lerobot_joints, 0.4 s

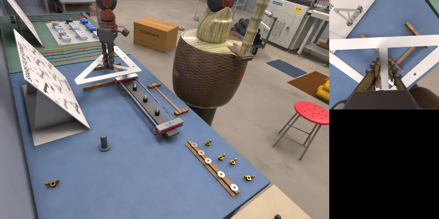R joints 5 16 39 95 -2 31 31, 545 -44 123, -1 -2 -100, -56 -83 2, 23. Torso joints 318. Base. Camera 702 879 605, -36 -69 -63, -92 38 11
{"j1.pos": 4.5, "j2.pos": 15.9, "j3.pos": 39.0, "j4.pos": 94.7, "j5.pos": -1.8, "j6.pos": 30.5, "j7.pos": 31.2, "grip.pos": 18, "t1.pos": 318.0, "forward.pos": 0.0, "left.pos": 0.0, "turn_left.pos": 0.0}

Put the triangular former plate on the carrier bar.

{"j1.pos": -6.7, "j2.pos": 15.2, "j3.pos": 39.0, "j4.pos": 95.1, "j5.pos": -2.6, "j6.pos": 31.5, "j7.pos": 43.0, "grip.pos": 11, "t1.pos": 318.2, "forward.pos": 0.0, "left.pos": 0.1, "turn_left.pos": 0.0}
